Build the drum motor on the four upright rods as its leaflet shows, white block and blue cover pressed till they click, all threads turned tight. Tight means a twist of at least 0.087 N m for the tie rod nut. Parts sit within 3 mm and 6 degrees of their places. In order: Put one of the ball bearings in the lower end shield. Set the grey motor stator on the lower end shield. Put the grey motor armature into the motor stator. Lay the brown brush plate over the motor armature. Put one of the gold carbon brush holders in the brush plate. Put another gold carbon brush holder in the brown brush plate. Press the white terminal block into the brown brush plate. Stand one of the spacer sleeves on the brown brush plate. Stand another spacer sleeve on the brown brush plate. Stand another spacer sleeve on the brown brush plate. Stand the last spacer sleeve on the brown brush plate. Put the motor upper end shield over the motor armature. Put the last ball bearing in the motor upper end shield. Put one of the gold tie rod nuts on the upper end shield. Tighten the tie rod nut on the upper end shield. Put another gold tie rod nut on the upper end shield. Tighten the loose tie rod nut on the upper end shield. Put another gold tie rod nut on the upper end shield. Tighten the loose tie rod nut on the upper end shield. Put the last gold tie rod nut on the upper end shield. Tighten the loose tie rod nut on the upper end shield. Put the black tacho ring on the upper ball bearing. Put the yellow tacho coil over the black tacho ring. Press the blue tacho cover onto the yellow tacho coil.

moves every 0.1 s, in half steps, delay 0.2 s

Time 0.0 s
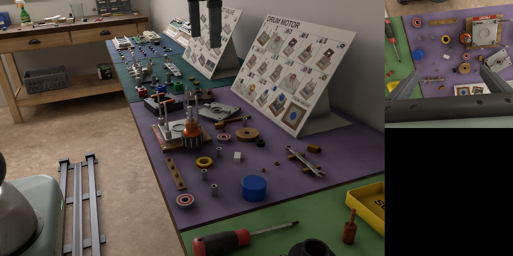C528 R504538416500600500470500595110e422486379

hold
R491508511503500492500
R478520532506500479500
R460532554512500461500
R448546573518500446500
R439550582519500438500
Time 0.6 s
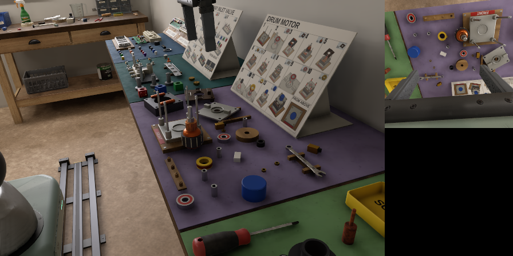C528 R500543423516599505470500595110e412483375

R438548586519500436500
R446540575518500446500
R456528556514498461500
R474516533509498477500
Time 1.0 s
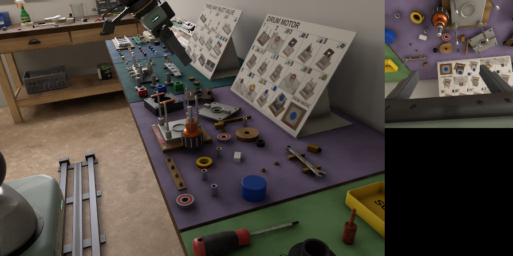C528 R487553440557580517470501595110e395481366

R490506515
hold
hold
R498500498500500504500
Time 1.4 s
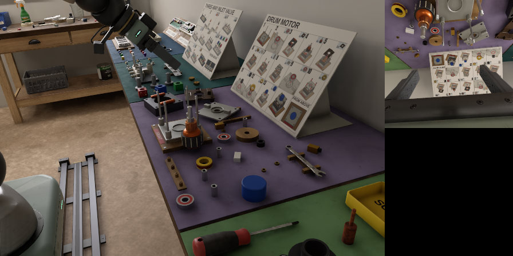C528 R484555445565573520470500595110e394481365

R489502495496500518500
R475502489490502533500
R457500485482502554500
R445498484479500568500
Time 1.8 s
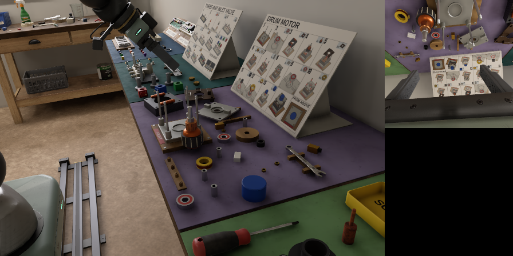C528 R481555443555582517470500595110e395481365

R451498489482498558500
R465496492487498541500
R483498494494500521500
R496500498
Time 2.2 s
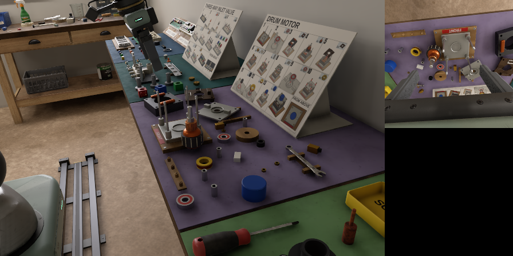C528 R471555441517598506469500595110e401481371

hold
hold
R522514500500500502460
R548530501498500504460
R572548502497500508460
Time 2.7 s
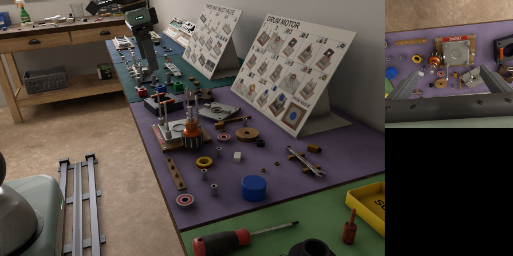C528 R471555441514599505469500595110e403482373

R586558501497500508480
R597564500497500508500
R595564500497500508500
R591564500497500508500
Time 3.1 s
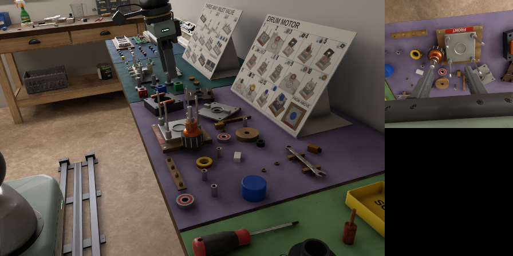C528 R487566441509600502470500595053e419486383

R584568501499500508500
R570574502499500506500
R554576500500500504500
R536576500500500502500
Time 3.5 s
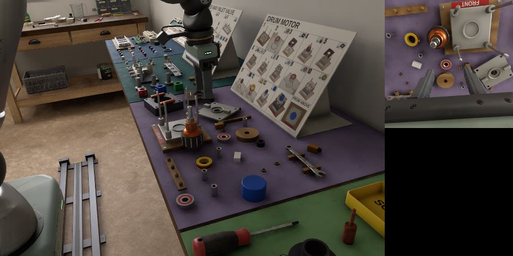C528 R507581441502600501470500595053e437495392

R524574501
R512564501500500500500
R504550500
R500526500
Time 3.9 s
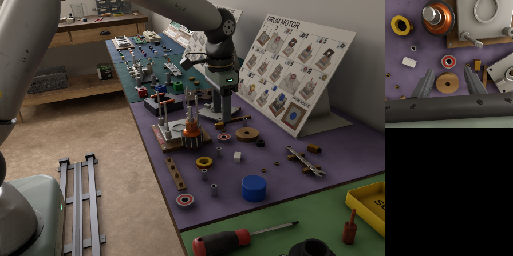C528 R514597441500600500470500595053e446502397

R500508500
hold
hold
R500518500
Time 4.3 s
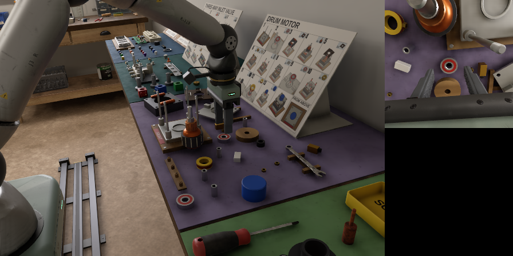C528 R514603441500600500470500595053e447503397

R500536500
R502542500
R500534500
R500520500
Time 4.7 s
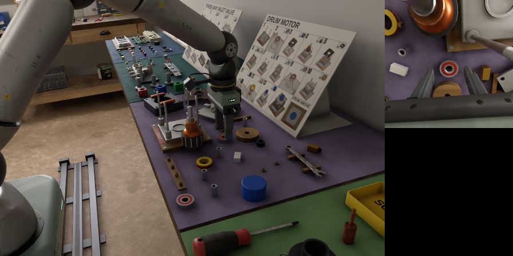C528 R515609441500600500470500595053e449505399

hold
hold
R500500500500500500460
R500500500500500500460
R500500500500500500460
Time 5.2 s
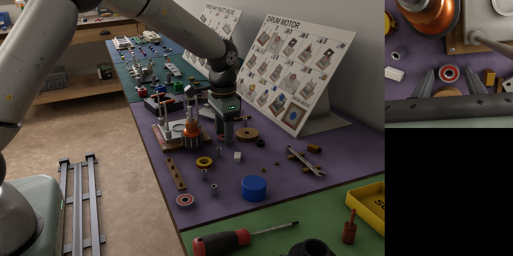C528 R515611441500600500470500595053e450506399

R500500500500500500490
R500500500500500500490
R500500500500500500490
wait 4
R500472500
R500440500
R498408500
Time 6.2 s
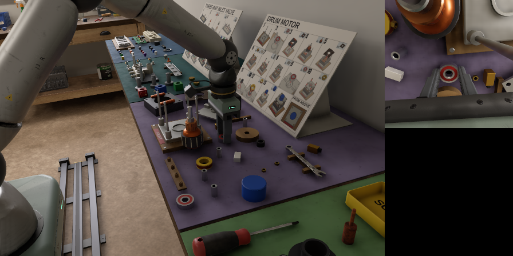C528 R515611441500600500470500595033e449505399

R498392502
R489384505
R475392509
R440422520
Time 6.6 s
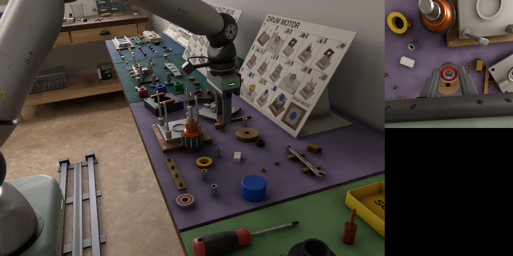C528 R514590441500600500470500595033e442498394

R408452532
R393466539
R397476537
R421506528
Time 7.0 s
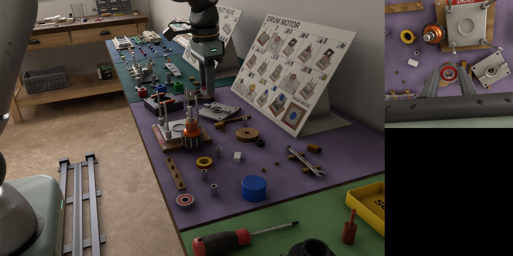C528 R499574447500600500469500595033e429491391

R450536517
R477554510
R492560503
R500562500
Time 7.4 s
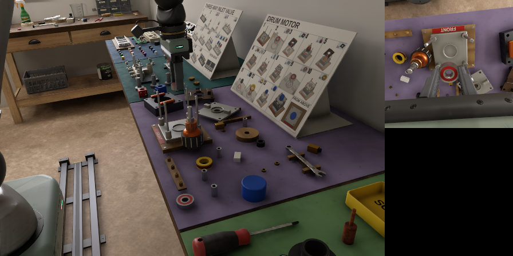C528 R484578452500600500469500595033e424489391

R502562498
R502560500
R500560500
R500554500
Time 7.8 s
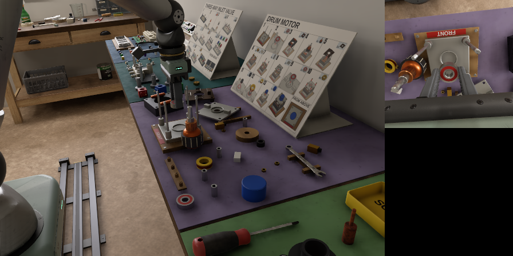C528 R483591452500600500469500595033e428492395

R500544500
R500524500
hold
hold
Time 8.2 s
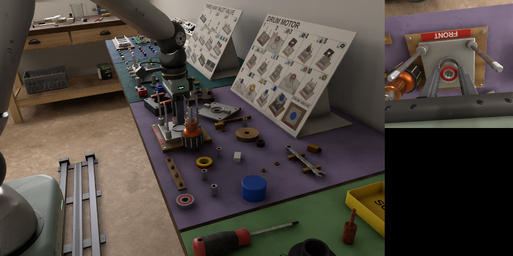C528 R483602452500600500470500595033e431494398

hold
R500512500
R500522500
R502516500
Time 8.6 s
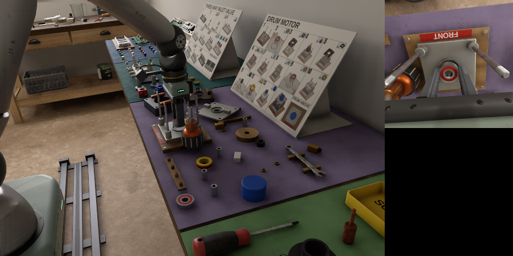C528 R483603452500600500469500595033e431494398

R500506500
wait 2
R500514500
R500522500
R500530500
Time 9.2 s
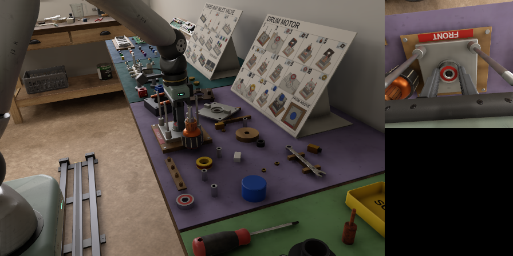C528 R484605452500600500470500595033e432495398

R500532500
R500534500
hold
hold
R500518500
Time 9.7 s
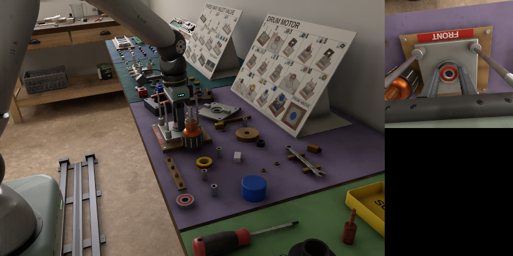C528 R484606452501600500470500595033e432495399

R500506500500498502512
R500502500
hold
hold
hold
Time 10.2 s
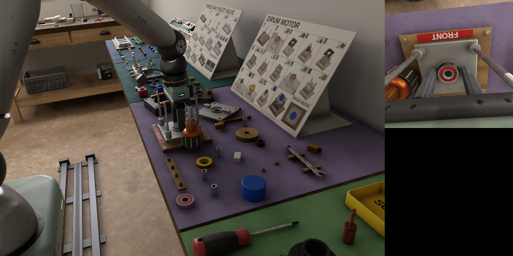C528 R483606452500600500469500595045e432495399

hold
R497476508
R494454521500498500500
R482456558500494500500
R472474593500490500540
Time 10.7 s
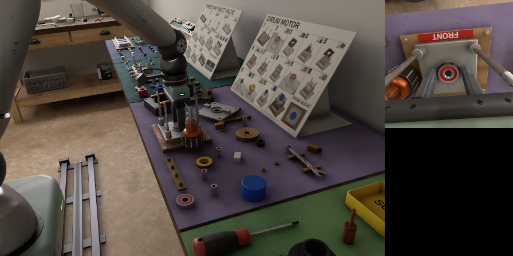C528 R483602453500600500469500595045e431494398

R464488611500486500540
R464490613500486500540
R466492613500488500525
R464494613500488500500
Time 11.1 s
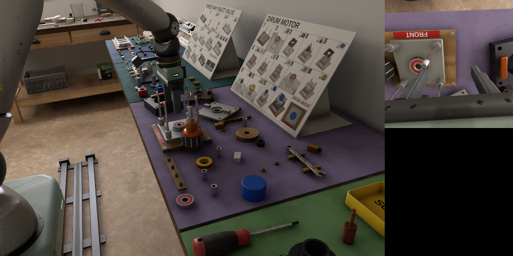C528 R477596474500600500461500592100e431499408

R464502607500488500500
R469512597500488500500
R481528564
R491538529502496498500
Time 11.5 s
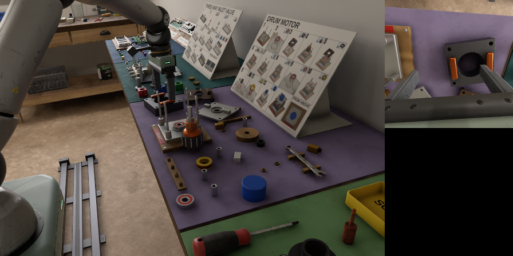C528 R469596498500600499453500588110e432510423

R497526508
hold
hold
hold
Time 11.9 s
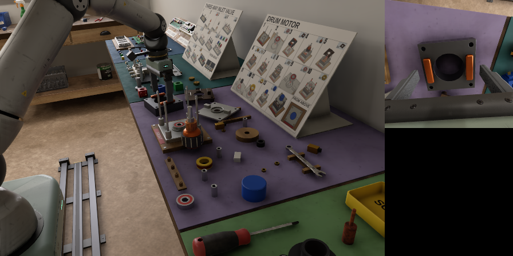C528 R467602504500600500450500587110e432513426

R500520500
R500538500
R500542500
R500534498
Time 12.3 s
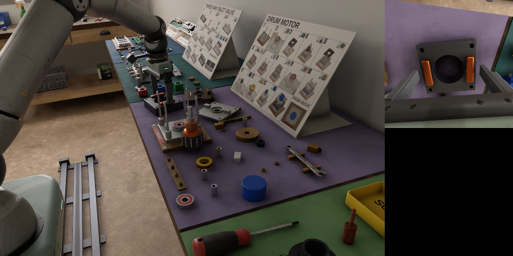C528 R467606504500600500450500587110e432514427

R500520500
hold
hold
R500500500500500500460
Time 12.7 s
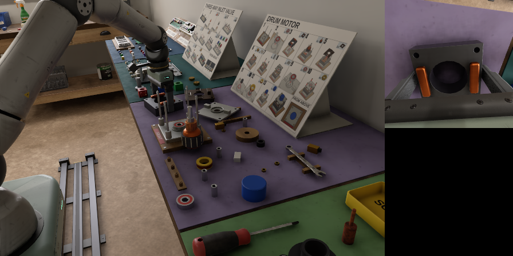C528 R467611504500600500450500587110e433516428

R500500500500500500460
R500500500500500500460
R500500500500500500490
R500500500500500500490
R500500500500500500490
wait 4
R500470498
R503438494500496500500
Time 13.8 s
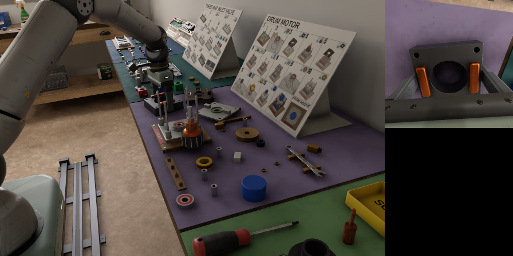C528 R467610504500600500450500587103e433516428

R508396485502486500500
R512366467502474500500
R518374442500458500500
R525396420500442498500
